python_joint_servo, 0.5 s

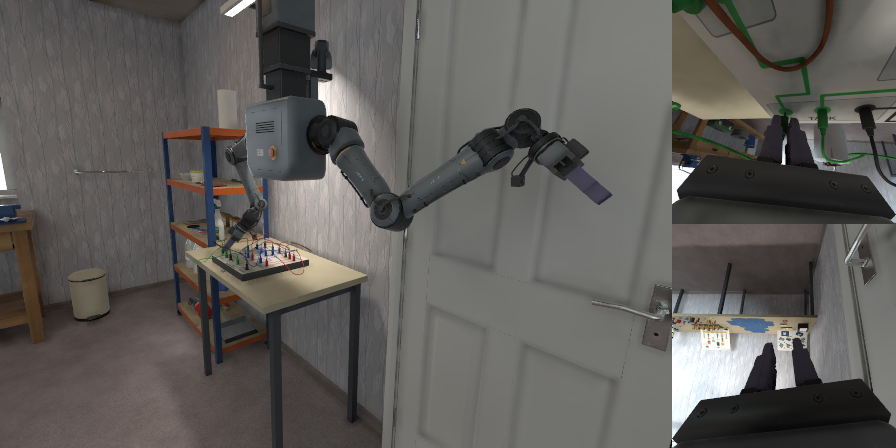R joints -8 45 78 91 -10 -85 18, 123 -933 1287, -6 -77 -63, 98 7 -18, 25. L joints 12 83 -85 103 -60 -27 -92, -37 550 869, -58 26 -77, -42 -91 0, 11. Torso joints 577. Base. Camera -686 -1102 1355, 63 75 -20, 77 -64 2
right.servo_j([-0.146, 0.788, 1.364, 1.588, -0.175, -1.484, 0.307])
right.gripper.move(0.025)
left.servo_j([0.211, 1.447, -1.491, 1.805, -1.049, -0.474, -1.599])
left.gripper.move(0.011)
torso.move(0.577)
base.move(0.000, 0.000, 0.000)

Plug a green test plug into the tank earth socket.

right.servo_j([-0.146, 0.789, 1.365, 1.587, -0.175, -1.485, 0.307])
left.servo_j([0.208, 1.442, -1.493, 1.800, -1.039, -0.477, -1.601])
left.gripper.move(0.000)
